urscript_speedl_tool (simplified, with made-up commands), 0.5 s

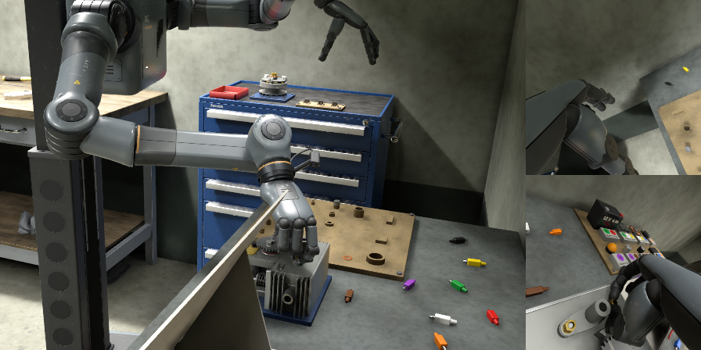R 77 443 872, 4 99 -10, 31 -11 -95, 0, tips 16 35 107, 25 55 108, 6 45 63, -14 43 56. L 211 160 1392, 0 100 0, -100 0 9, 96, tips 17 13 122, 29 -106 123, 6 -107 125, -18 -107 121. Base. Camera 522, 1 32 95, 100 -4 0

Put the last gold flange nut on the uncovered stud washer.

right: speedl(in_tool([-0.002, -0.003, -0.003, 0.00, -0.07, 0.54]), a=5)
right: rq_move(255)
right: set_thumb([-0.005, -0.012, 0.004])
right: set_index([0.000, 0.017, 0.008])
right: set_middle([0.000, 0.000, 0.000])
right: set_ring([0.000, 0.000, 0.000])
left: speedl(in_tool([0.000, 0.000, 0.000, 0.00, 0.00, 0.00]), a=5)
left: rq_move(0)
left: set_thumb([0.000, 0.000, 0.000])
left: set_index([0.000, 0.000, 0.000])
left: set_middle([0.000, 0.000, 0.000])
left: set_ring([0.000, 0.000, 0.000])
set_base([0.000, 0.000, -0.002])
